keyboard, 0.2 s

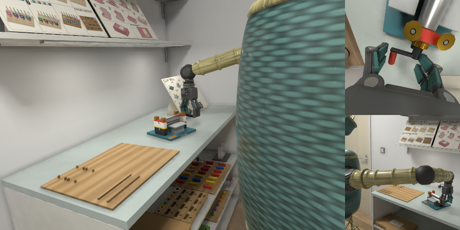R 78 314 1264, 0 100 0, -70 0 72, 77. Base. Camera 395, -2 24 97, 100 7 0

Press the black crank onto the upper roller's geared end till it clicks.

> r8 w2
